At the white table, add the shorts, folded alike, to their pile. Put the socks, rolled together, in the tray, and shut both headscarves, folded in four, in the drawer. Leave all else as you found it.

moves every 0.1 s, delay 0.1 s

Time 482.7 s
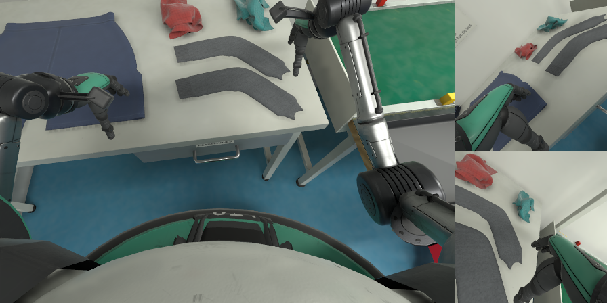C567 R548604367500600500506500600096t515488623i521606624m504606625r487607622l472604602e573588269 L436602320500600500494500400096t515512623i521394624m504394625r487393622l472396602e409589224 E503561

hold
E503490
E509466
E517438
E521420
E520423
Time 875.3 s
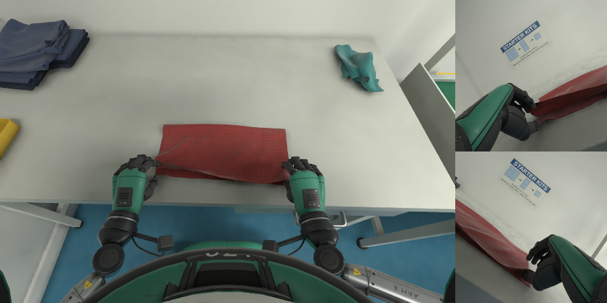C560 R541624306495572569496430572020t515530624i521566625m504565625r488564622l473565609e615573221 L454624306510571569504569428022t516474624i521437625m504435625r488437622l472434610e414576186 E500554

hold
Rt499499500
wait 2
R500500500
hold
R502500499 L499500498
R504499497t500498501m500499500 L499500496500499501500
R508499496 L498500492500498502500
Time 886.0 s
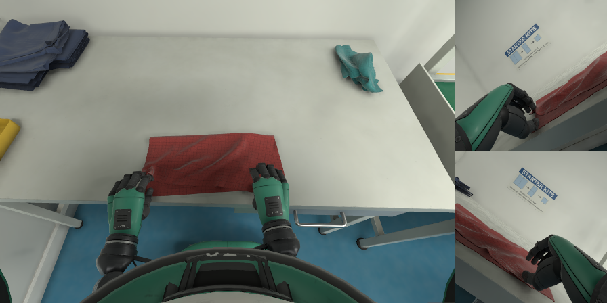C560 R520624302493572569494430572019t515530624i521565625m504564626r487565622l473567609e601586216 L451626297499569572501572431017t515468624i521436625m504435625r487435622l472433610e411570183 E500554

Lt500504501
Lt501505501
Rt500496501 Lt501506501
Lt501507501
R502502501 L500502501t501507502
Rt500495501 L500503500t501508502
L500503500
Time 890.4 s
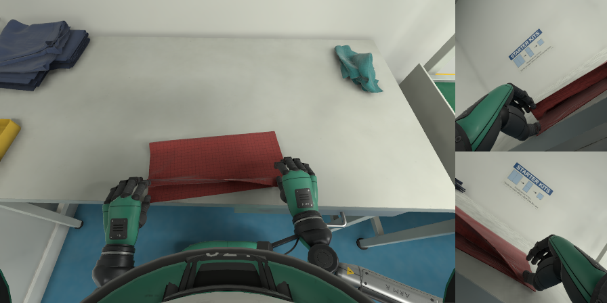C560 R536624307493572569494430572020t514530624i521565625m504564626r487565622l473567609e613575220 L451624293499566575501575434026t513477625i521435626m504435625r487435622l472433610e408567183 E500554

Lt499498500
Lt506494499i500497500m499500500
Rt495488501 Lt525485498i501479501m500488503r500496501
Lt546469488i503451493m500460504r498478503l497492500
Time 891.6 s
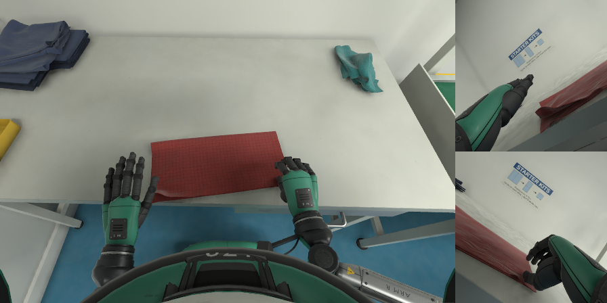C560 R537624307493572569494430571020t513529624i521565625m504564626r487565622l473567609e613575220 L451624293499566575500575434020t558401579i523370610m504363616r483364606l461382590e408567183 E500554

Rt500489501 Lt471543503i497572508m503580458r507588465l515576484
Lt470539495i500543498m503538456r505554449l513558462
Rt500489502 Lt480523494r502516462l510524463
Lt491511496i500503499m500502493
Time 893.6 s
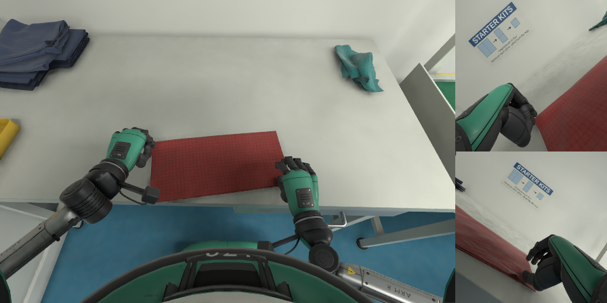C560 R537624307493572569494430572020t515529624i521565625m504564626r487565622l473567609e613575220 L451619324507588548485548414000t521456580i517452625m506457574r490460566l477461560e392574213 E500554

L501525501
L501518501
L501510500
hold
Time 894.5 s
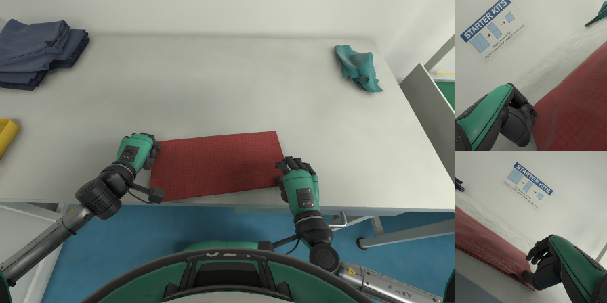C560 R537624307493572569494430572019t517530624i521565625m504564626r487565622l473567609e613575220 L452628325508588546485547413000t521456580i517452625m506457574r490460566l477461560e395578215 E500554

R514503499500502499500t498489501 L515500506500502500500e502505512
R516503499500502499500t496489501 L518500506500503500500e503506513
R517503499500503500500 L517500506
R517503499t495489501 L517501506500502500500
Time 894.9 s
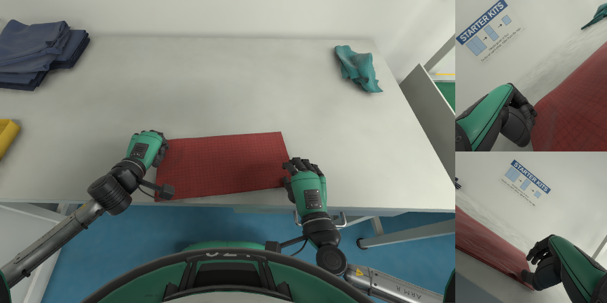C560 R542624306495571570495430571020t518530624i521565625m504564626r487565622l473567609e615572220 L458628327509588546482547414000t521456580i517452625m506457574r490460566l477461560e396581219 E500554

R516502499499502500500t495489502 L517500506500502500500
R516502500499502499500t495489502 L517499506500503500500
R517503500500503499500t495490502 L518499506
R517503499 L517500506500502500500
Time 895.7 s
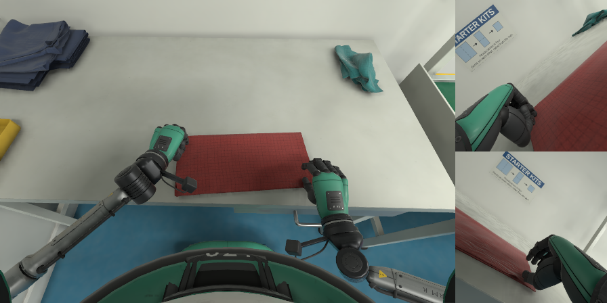C560 R555624306498572570500430572020t515530625i521565625m504564626r487565622l473567609e621563222 L471628332511588546477547415000t521456580i517452625m506457574r490460566l477461560e403588226 E500554

R510503500500502499500 L510499504
R507503500 L506499502
Rt498489501
hold
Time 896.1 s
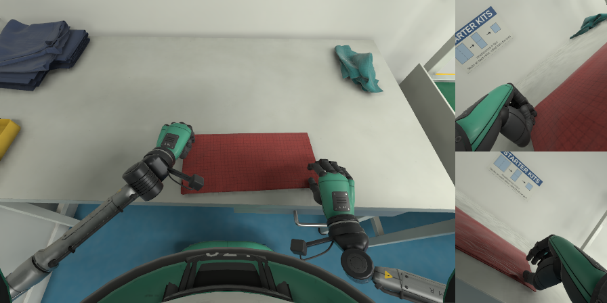C560 R558624305501572570501430572019t514530624i521565625m504564626r487565622l473567609e622561222 L475628333513588545477547415000t521456580i517452625m506457574r490460566l477461560e405590229 E500554

hold
R501495501498499500500t498483500i500505500m500506499r500506500l500505500 L499494500499500501500
R500487504497498500500t499476500i500511500m500511500r500510500l500511500 L498487500498500501500
R499481514494496499500t499475499i500511500m500512500r500510500l500511500 L495479502496499501500e486490513
R498480525491494498500t501483499r500508500 L491476502495497501500e484489514
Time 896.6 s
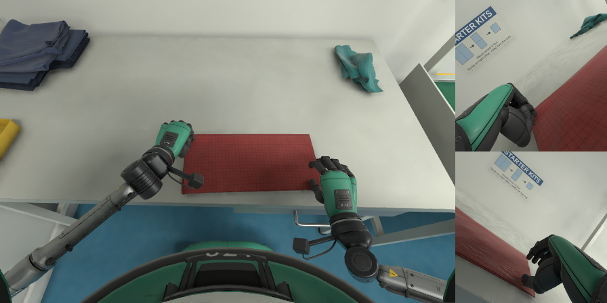C560 R558622306500573568500432573036t513518625i521569625m504569625r487570622l473572609e623558223 L474626333512589545476546415000t521456580i517452625m506457574r490460566l477461560e404589230 E500554

R496482534489492498500t501496500 L486473503495496501500
R495486539488491497500t501509501 L483475502495495501500
R494488541487490497500t501513501 L481475503495494500500
R495488541487490497500t501511500 L481475503495493500500
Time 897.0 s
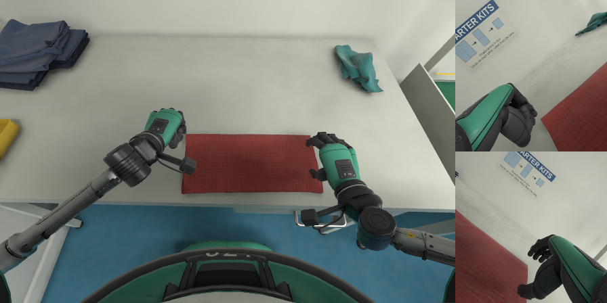C560 R556615317496582557491443582056t514506624i521576625m504577625r487577622l473579609e626552230 L469616334509592539480540411000t521456580i517452625m506457574r490460566l477461560e398584235 E500554

R495488540487490497500 L481474504496493501500
R495488541488490498500 L481475503496493501500
R494488541488490498500 L482475504495493501500
R494489541487490497500 L481476504495493501500
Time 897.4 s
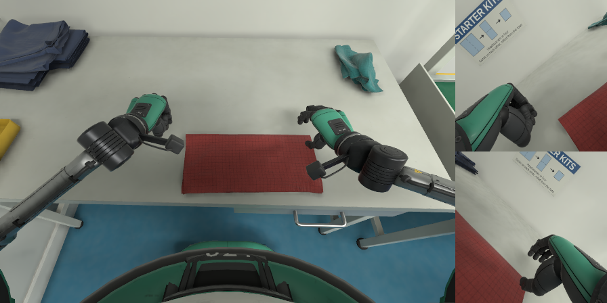C560 R554611333493591541477459588045t515516624i521576625m504577625r487578622l473579609e626553239 L462606335505594534489535407000t521456580i517452625m506457574r490460566l477461560e395581238 E500554

R493489541487490497500 L481475504495494501500
R493489540488490498500 L481476503495494501500
R494490533490491498500 L485479503496495500500e494492511
R496492524492493498500 L489485502498496500500
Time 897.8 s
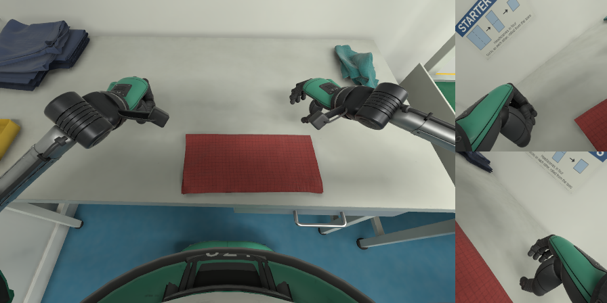C560 R552607349492597523464476590045t515517624i521576625m504577625r487578622l473579609e621557253 L454596336501596528497528404000t521456580i517452625m506457574r490460566l477461560e392578242 E500554

R498496512 L494492501
hold
hold
hold
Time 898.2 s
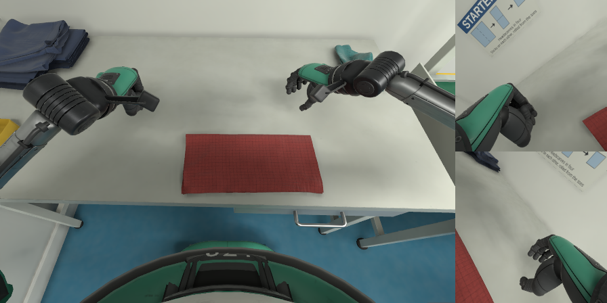C560 R551605355493599515458483589045t515517624i521576625m504577625r487578622l473579609e618558260 L451592337500596526500526404000t521456580i517452625m506457574r490460566l477461560e391577244 E500554

hold
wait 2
Lt499500508i499492502m500500504r500500501
Lt498507527i499473504m499497520r500502513l501502505
Lt496530542i500460503m498476542r499488541l501499526
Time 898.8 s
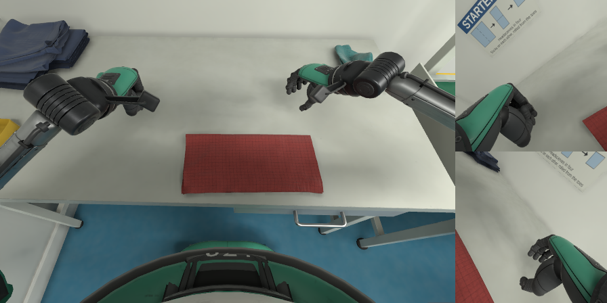C560 R551605355493598516458483589045t515517624i521576625m504577625r487578622l473579609e618558260 L451592337500596526500526404000t521456582i517450625m506457575r490460566l477461560e391577244 E500554

Lt495553533i503454498m498445544r498456553l497475546
Lt496548516i505471497m499448529r498439540l493445539
Lt498527502i502482496m500463509r499451515l494439516
Lt499510498i502493498m500483500r499472500l498463499
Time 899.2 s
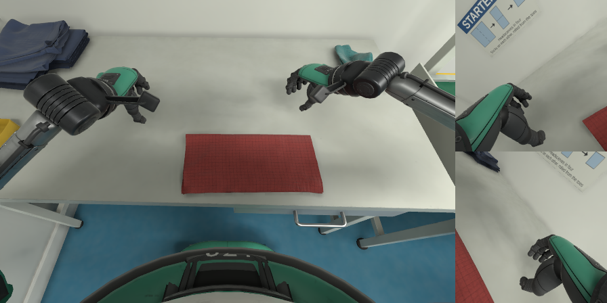C560 R551605355493598516458483589045t515517624i521576625m504577625r487578622l473579609e618558260 L451592337500596526500526404080t516502625i519401626m504411625r488423622l474439607e391577244 E500554

Lt500504499r500487498l501485495
Ll501492496
hold
B500498500
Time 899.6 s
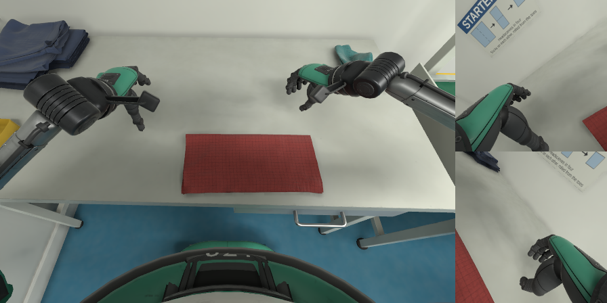C560 R551605355493598516458483589045t515517624i521576625m504577625r487578622l473579609e618558260 L451592337500596526500526404096t515512623i521394624m504394625r488394622l472399604e391577244 E500554

B500491500
B500481500
B500471501
B499462501
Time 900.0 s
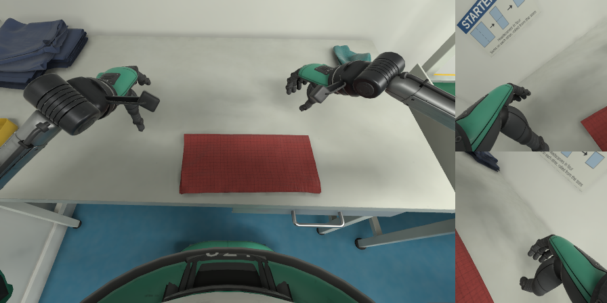C560 R551605355493599516458483589045t515517624i521576625m504577625r487578622l473579609e620558260 L451592337501596526501526404096t515513623i521394624m504394625r488393622l472396603e393577244 E500554

B499454501
B499447501
B500443501
B500440501
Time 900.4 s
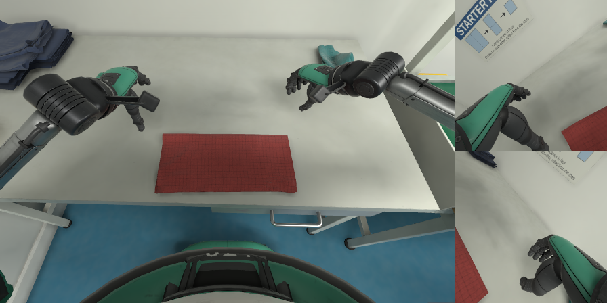C560 R551605355493598516458483589045t515517624i521576625m504577625r487578622l473579609e618558260 L451592337500596526500526404096t515513623i521394624m504394625r488393622l472396603e392577244 E500554

B499438501
B499438501
B499439501
B500443501
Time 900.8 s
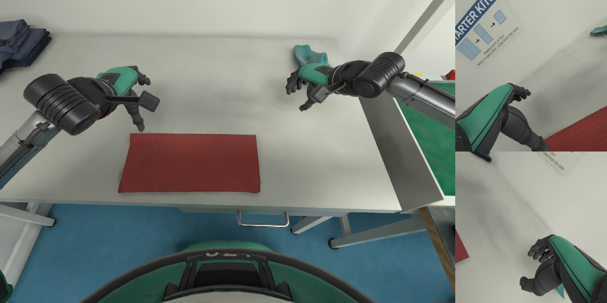C560 R551605355493598516458483589045t515517624i521576625m504577625r487578622l473579609e618558260 L451592337500596526500526404096t515513623i521394624m504394625r488393622l472396603e391577244 E500554

B499447501
L499500500499500500500 B500454501
R498499500 B500462501
B500471501
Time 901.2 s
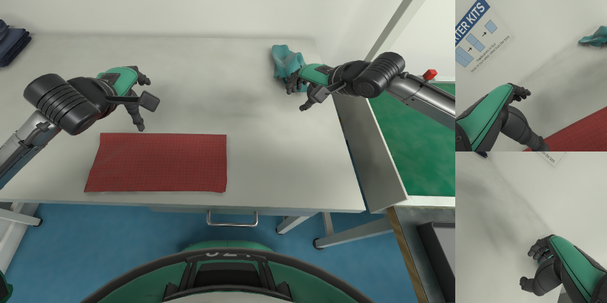C560 R551605355492598516458483589045t515517624i521576625m504577625r487578622l473579609e617558260 L451592337500597526500526403096t515513623i521394624m504394625r488393622l472396603e391577244 E500554

B499480500
B499489500
hold
hold
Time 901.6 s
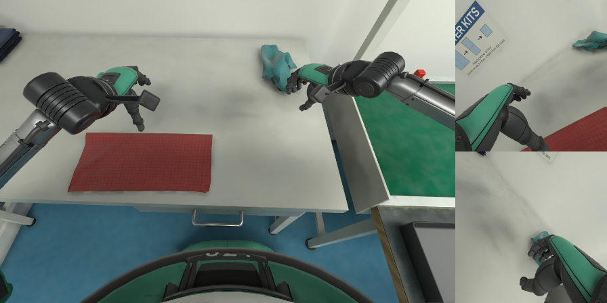C560 R551605355492598516458482589045t515517624i521576625m504577625r487578622l473579609e617558260 L451592337500597526500526403096t515513623i521394624m504394625r488393622l472396603e391577245 E500554

hold
hold
L501500500
hold
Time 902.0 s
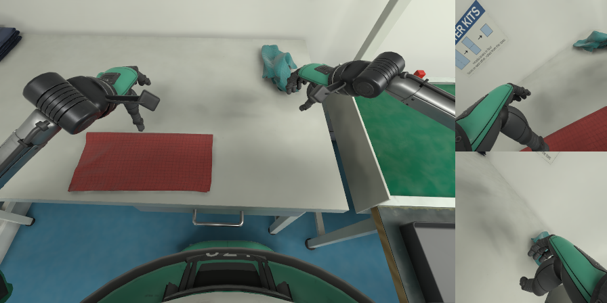C560 R551605355493598516458483589045t515517624i521576625m504577625r487578622l473579609e618558260 L451592337500597526500526403096t515513623i521394624m504394625r488393622l472396603e392577245 E500554

hold
hold
E499496
E491480
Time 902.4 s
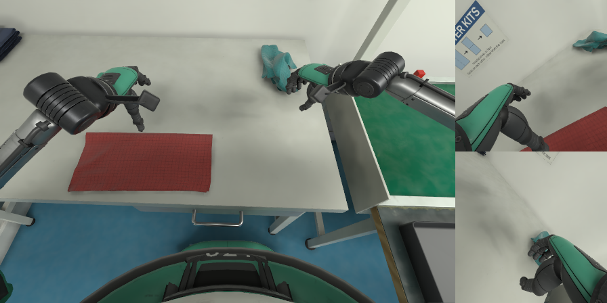C560 R551605355493598516458483589045t515517624i521576625m504577625r487578622l473579609e618558260 L451592337500597526500526403096t515513623i521394624m504394625r488393622l472396603e391577245 E500554

E482458
E476444
E479451
hold
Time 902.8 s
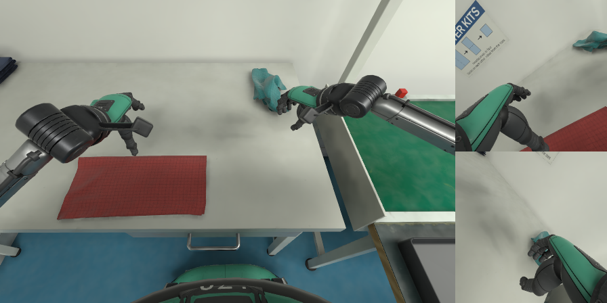C553 R544607356492598515453483587045t515517624i521576625m504577625r487578622l473579609e616560264 L446594332499597526505526403096t515513623i521394624m504394625r488393622l472396603e391579237 E497547

hold
hold
hold
hold
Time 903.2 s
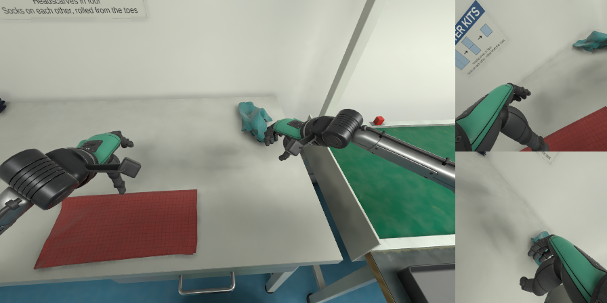C547 R539609356491598515449483584045t515517624i521576625m504577625r487578622l473579609e615562268 L441596328497597525510526404096t515513623i521394624m504394625r488393622l472396603e391580230 E494541

hold
R503501508499500500500i500499500m500499500r500498500l500499500
R507503518498500499500t500502500r500497500l500498500
R512506530498500498500t501511498i500495499m500497499
R515508538497500498500t500502500i500499500m500499500
R517509543497500498500t500509499i500495500m500497500
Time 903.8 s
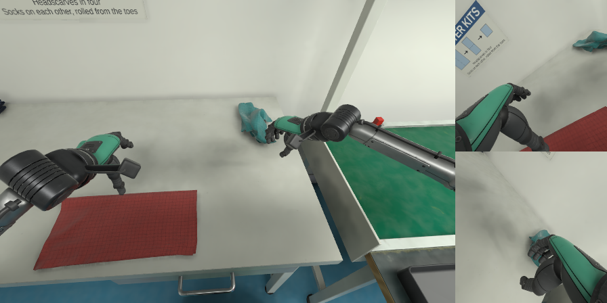C547 R541610362492599513449485585041t515520624i521575625m504576625r487575622l473577609e612563271 L441596328497597526510526404096t515513623i521394624m504394625r488393622l472396603e391581230 E494541

R517508544497501498500t499496501i500501501m500499501
R517508543497501497500
R516508541497500497500m500501500
R514507534497500498500t500498500
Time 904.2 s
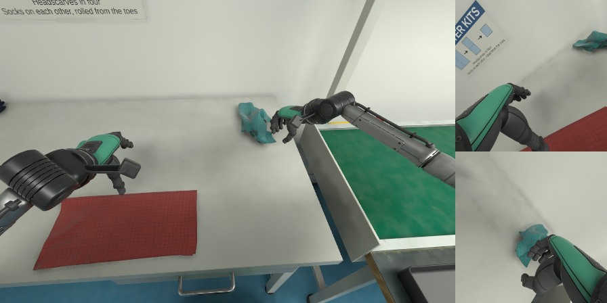C547 R548614379495600508449491586037t515521624i521573626m504574626r487575622l473577609e603565281 L441596328497597525510526404096t515513623i521394624m504394625r488393622l472396603e391581230 E494541

R510505525498500498500
R506502514
hold
hold
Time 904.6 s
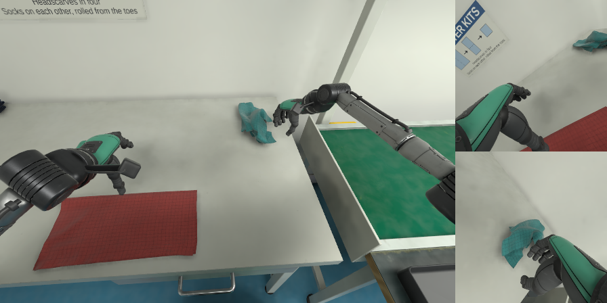C547 R552616390497600504449495586040t514519624i521574626m504575625r487575622l473577609e594564289 L441596328497597525510526404096t515513623i521394624m504394625r488393622l472396603e391580230 E494541

hold
hold
R499501501503501502500t501501500i500498500m500499500r500497500l500497500
R497502501506500504500t501508499i500495499m500498499
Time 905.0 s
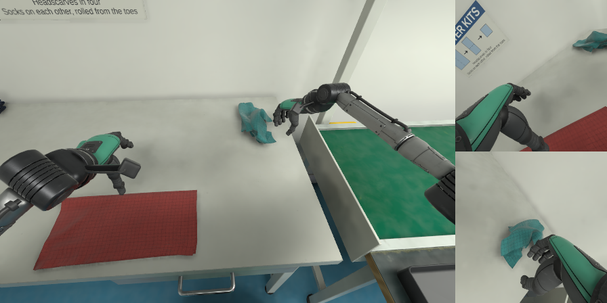C547 R553616390497600504449495586040t514519624i521574626m504575625r487575622l473577609e594565289 L441596328497597525510526404096t515513623i521394624m504394625r488393622l472396603e391581230 E494541

R495504501509500506500t500502500i500498500m500498500l500499500
R493505502512500507500t500506499i500496499m500498499l500499500
R492507503514500508500t501512497i500493498m500496499
R492507503514500508500t500499500i500501500m500499500
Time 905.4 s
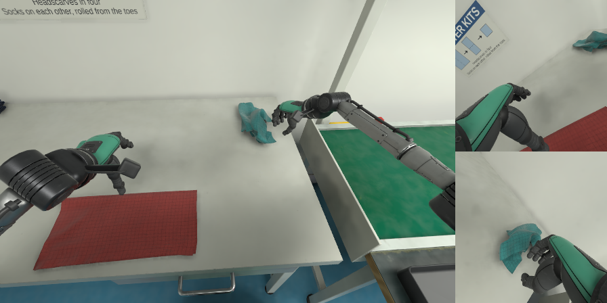C547 R550618391491598516450482585033t515524624i521571625m504573625r487572622l473575609e596568285 L441596328497597525510526404096t515513623i521394624m504394625r488393622l472396603e391580230 E494541

R492506503514500508500t500495501
R492507502513500509500m500501501
R493508502512500508500
R494510502511500506500e496511494
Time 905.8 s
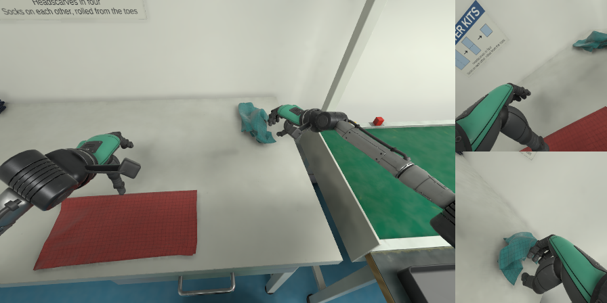C547 R547620393480592534453460579033t515524624i521571625m504571625r487572622l473574609e597573280 L441596328497597525510526404096t515513623i521394624m504394625r488393622l472396603e391580230 E494541

R496513502507501504500
R498517501
R499515501
R499511500
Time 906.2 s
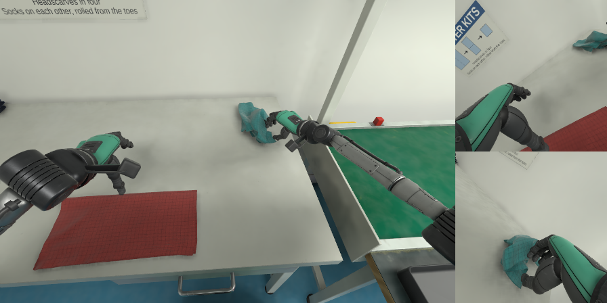C547 R545625394475587543456450575034t515523624i521571625m504572625r487572622l473574609e595577279 L441596328497597525510526404096t515513623i521394624m504394625r488393622l472396603e391580230 E494541

R500506500
R500503499
Rt499497501
hold
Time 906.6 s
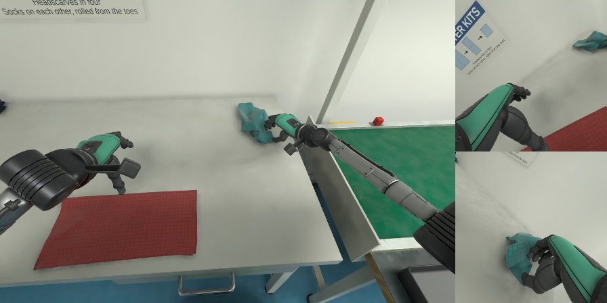C547 R545628395475586543456450575031t515525624i521571625m504572625r487572622l473574609e593579279 L441596328497597526510526404096t515513623i521394624m504394625r488393622l472396603e391581231 E494541

Rt499495501
R500502498
R500502495t499494501
R502502491t499493501
R503502487
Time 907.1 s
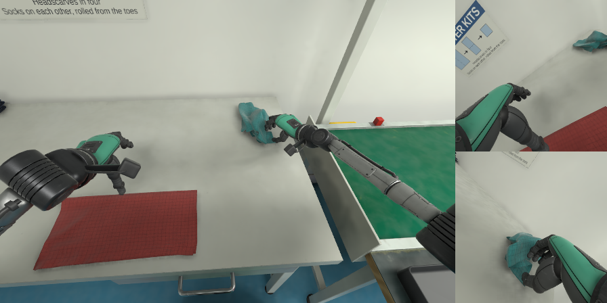C547 R545627393475586543456450575031t514525624i521571625m504572625r487572622l473574609e594579278 L441596328497597525510526404096t515513623i521394624m504394625r488393622l472396603e391580230 E494541

R504502484t500492501
R503502483
R503502483t501492501
R503503483t501492501
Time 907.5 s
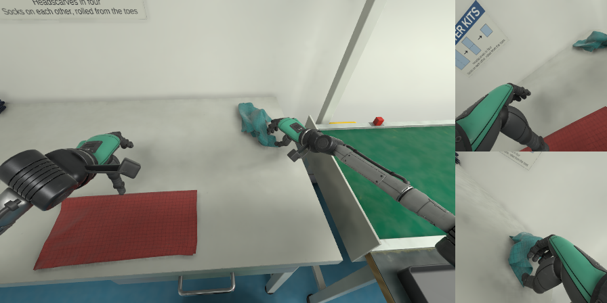C547 R547627388475586544456450575032t514524624i521571625m504572625r487572622l473574609e599578274 L441596328497597526510526404096t515513623i521394624m504394625r488393622l472396603e391581231 E494541

R503503483t501492501
R504503483t500491501
R503503484
R502503487
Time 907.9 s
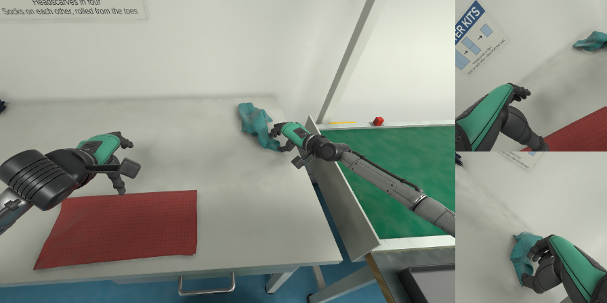C547 R548627382475586544456450575033t515523624i521571625m504572625r487572622l473574609e603577270 L441596328497597526510526404096t515513623i521394624m504394625r488393622l472396603e391581231 E494541

R501503491t501491501
hold
hold
hold
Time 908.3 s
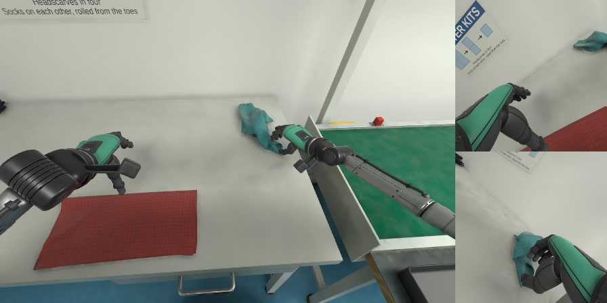C547 R548627379475586544456450575033t515523624i521571625m504572625r487572622l473574609e605577267 L441596328497597526510526404096t515513623i521394624m504394625r488393622l472396603e391581231 E494541

R499504496503498502500t500502501i500495500m500494500r500493500l500495500e502499498
R500504495506499504500t500509500i500489500m500489500r500489500l500489500e501504493
R500505495508500505500t501504500i500498500m500499500r500495499l500494500e491519484
R501503496508501505500t501514496i500493498m500496498r500495499l500494500e480534476
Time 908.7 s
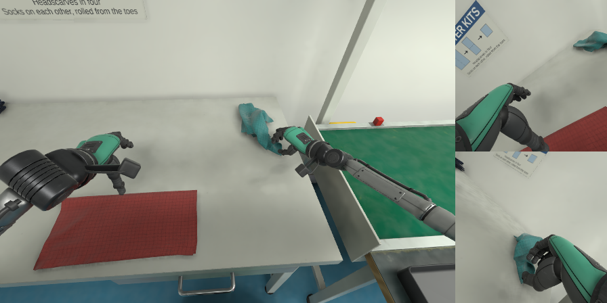C547 R548628378472583548457444571020t515530624i521565625m504564625r487564622l472567609e606577266 L441596328497597526510526404096t515513623i521394624m504394625r488393622l472396603e391580231 E494541

R502502496509500505500t500502500i500496500m500496500e471539473
R505502495509500505500i500496500m500496500
R504501495509500506500t499497502m500497501
R504502495508501505500t501509497i500495498m500498499r500496500l500496500
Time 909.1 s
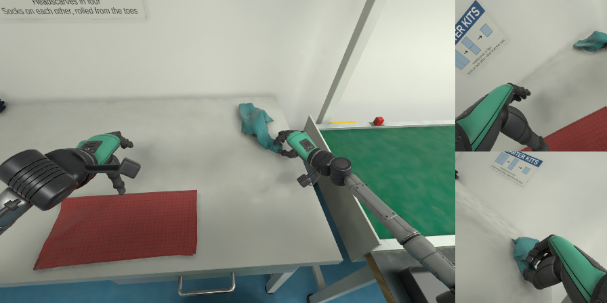C547 R549628377466575557462434564013t515533624i521561625m504562625r487561621l472563609e596591256 L441596328497597525510526404096t515513623i521394624m504394625r488393622l472396603e391580230 E494541

R502502497506501503500t500500501i500499500m500499500r500500501l501500500
R501501499503500501500t500505499i500498500m500498500r500496500l500496500
Rt501510497i500495499m500497499r500497500
Rt500497501i500501501m500501500r500501500l500502500
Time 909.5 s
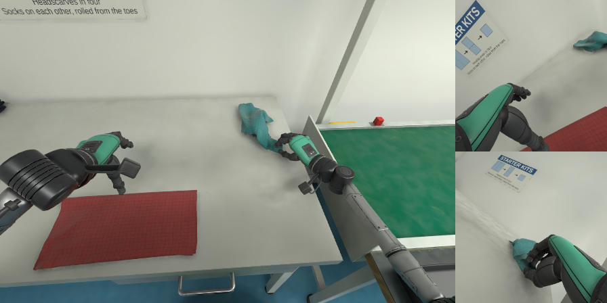C547 R550629376463569562465428560006t515538623i521558625m504560625r487558622l472560609e587597252 L441596328497597525510526404096t515513623i521394624m504394625r488393622l472396603e391580230 E494541

Ri500503501m500502501
Rm500502501
R499499501499500499500l500501500
R498499502494500496500t500497500
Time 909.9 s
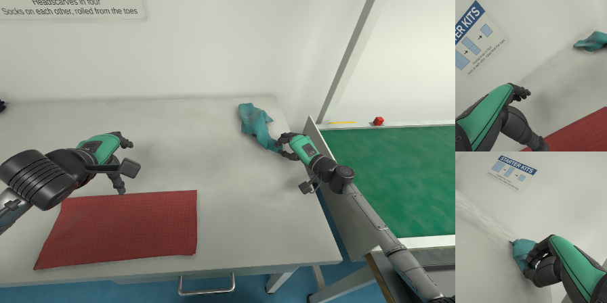C547 R550629376463569562465428560009t515536624i521560625m504561625r487560622l473563609e587597252 L441596328497597526510526404096t515513623i521394624m504394625r488393622l472396603e391580230 E494541

R498499503489500494500t499496500
R499500502488500493500
R498501502488500493500e538455529
R499501501489500494500t500497501
